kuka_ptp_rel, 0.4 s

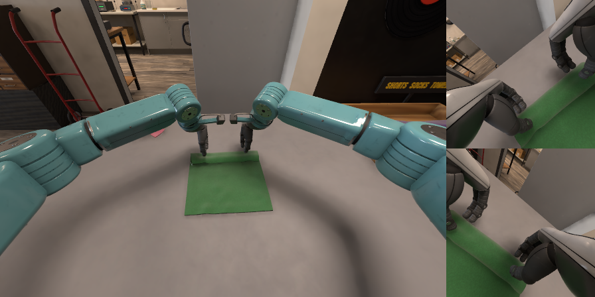R joints 93 21 -84 75 64 -71 56, 635 -77 873, -19 8 -98, 98 5 -19, 19, tips 15 32 123, 21 65 125, 4 65 125. L joints 90 19 -79 77 57 -78 64, 624 65 874, -19 -10 -98, -98 -6 19, 24, tips 15 -28 125, 21 -66 125, 4 -66 125. Torso joints 225. Base. Head 0 43. Camera 186 0 1284, 73 0 -68, 0 -100 0

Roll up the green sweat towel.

R: PTP_REL {A1 -1.73, A2 -0.87, A3 -0.41, A4 -2.59, A5 -2.45, A6 3.82, A7 -0.96}
R: GRIP(24.4)
L: PTP_REL {A1 -0.47, A2 -0.50, A3 -2.42, A4 -2.36, A5 -1.81, A6 4.40, A7 0.42}
L: GRIP(23.5)
